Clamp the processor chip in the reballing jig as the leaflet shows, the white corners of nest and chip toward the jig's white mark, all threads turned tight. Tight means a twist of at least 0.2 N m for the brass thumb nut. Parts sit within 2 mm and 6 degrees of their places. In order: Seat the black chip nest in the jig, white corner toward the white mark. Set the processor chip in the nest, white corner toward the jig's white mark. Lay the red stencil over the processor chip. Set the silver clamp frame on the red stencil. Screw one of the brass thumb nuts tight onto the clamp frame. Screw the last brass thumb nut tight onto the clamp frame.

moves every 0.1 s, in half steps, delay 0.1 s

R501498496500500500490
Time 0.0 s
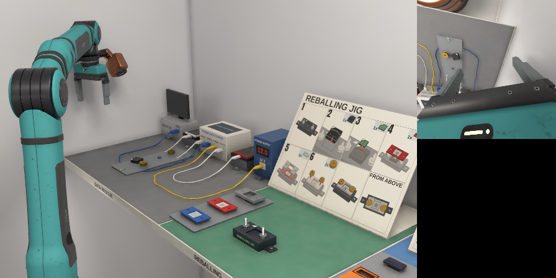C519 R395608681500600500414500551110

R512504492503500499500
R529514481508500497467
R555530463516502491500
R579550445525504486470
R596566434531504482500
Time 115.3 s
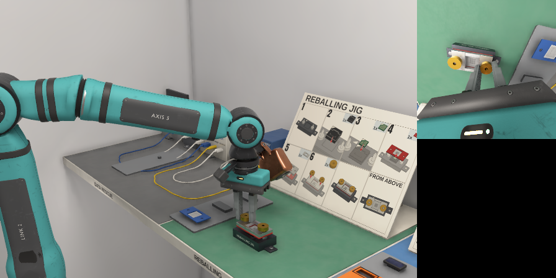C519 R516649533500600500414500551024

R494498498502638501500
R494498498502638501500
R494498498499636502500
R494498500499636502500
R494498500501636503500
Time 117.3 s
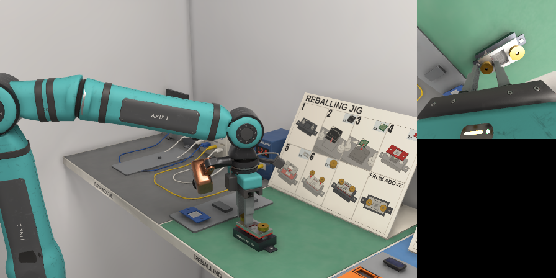C519 R516649533500600500530500404033

R498496499500494500500
R498496499500462500500
R496496500501424498500
R496498499500390500500
R496498499500374500500
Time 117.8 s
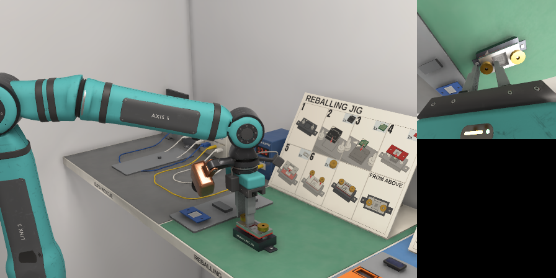C519 R516649533500600500552500415033

R498498499500368500500
R498498499500366500500
R498498499501364498500
R498498499499364497500
R498498499499366497500
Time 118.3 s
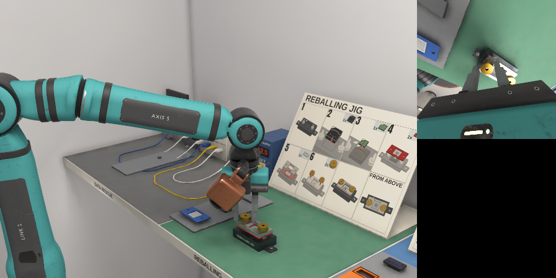C519 R516649533500600501600500497033

R497498501498366499500
R497498501500366500500
R498498499500364500500
R496496499501366498500
R496496499501366498500
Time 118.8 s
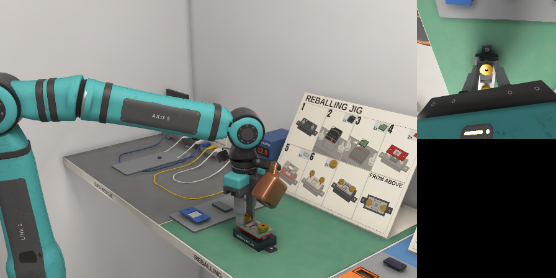C519 R516649533499600500555500583033

R496496499501366498500
R498498499500366500500
R498498499500366500500
R498498499500366500500
R498498499501364498500
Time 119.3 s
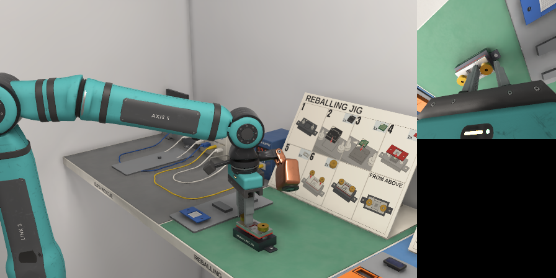C519 R516649533500600500459500591033

R498498499501364498500
R498498499501366498500
R496498499500366500500
R496498499500366500500
R496496499500366500500
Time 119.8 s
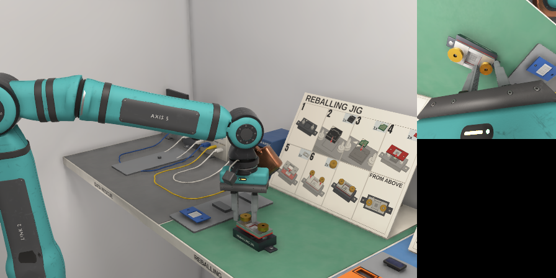C519 R516649533500600500401500513033

R498496499500366500500
R498496499500368500500
R498498499500382500500
R498498499500404500500
R498498499500442500500
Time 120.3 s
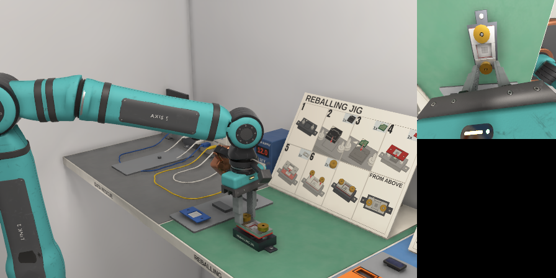C519 R516649533500600500432501426033

R498498499500472500500
hold
R498498499500500500486
hold
hold
